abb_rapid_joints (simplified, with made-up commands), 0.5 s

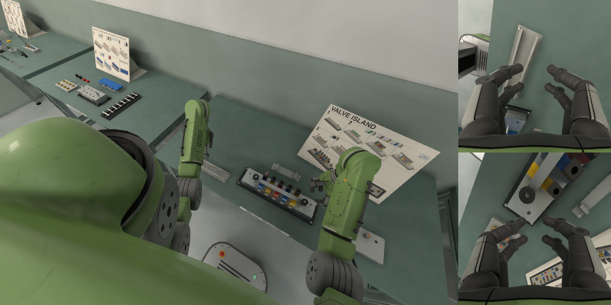R joints -7 -7 54 68 117 152 83, 498 -146 122, 0 1 -100, 77 64 1, 26, tips 18 -21 146, 18 21 147, -18 20 146, -18 -21 147. L joints 28 -10 59 61 125 141 -62, 454 394 101, 0 0 -100, 93 36 0, 38, tips 18 27 147, 18 -27 147, -18 -27 147, -18 27 147. Torso joints 798. Base. Camera 95 38 783, 49 29 -82, 52 -86 0
T_ROB_R: MoveAbsJ [-6.6,-7.3,54.1,68.1,116.7,152.4,83.0], v10, fine, tool0;
T_ROB_R: g_MoveTo 26.2;
T_ROB_R: Set_thumb [18.3,-21.0,146.2];
T_ROB_R: Set_index [18.4,21.2,146.7];
T_ROB_R: Set_middle [-18.4,20.4,146.4];
T_ROB_R: Set_ring [-18.4,-20.9,146.8];
T_ROB_L: MoveAbsJ [27.7,-10.3,59.3,60.6,125.1,141.1,-61.7], v10, fine, tool0;
T_ROB_L: g_MoveTo 38.2;
T_ROB_L: Set_thumb [18.1,27.4,146.8];
T_ROB_L: Set_index [18.4,-26.8,146.8];
T_ROB_L: Set_middle [-18.4,-26.8,146.7];
T_ROB_L: Set_ring [-18.4,26.5,146.8];
Set_torso [797.7];
Set_base [0.0,0.0,0.0];

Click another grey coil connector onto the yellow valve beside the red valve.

T_ROB_R: MoveAbsJ [12.4,-5.6,49.0,67.6,123.1,143.9,70.7], v300, fine, tool0;
T_ROB_R: g_MoveTo 26.6;
T_ROB_R: Set_thumb [18.3,-21.9,146.8];
T_ROB_R: Set_index [18.4,21.1,146.8];
T_ROB_R: Set_middle [-18.4,19.9,146.7];
T_ROB_R: Set_ring [-18.4,-20.8,146.9];
T_ROB_L: MoveAbsJ [27.6,-10.3,59.3,60.6,125.1,141.1,-61.6], v10, fine, tool0;
T_ROB_L: Set_index [18.4,-26.7,146.9];
T_ROB_L: Set_middle [-18.4,-26.9,146.6];
T_ROB_L: Set_ring [-18.4,26.3,146.5];
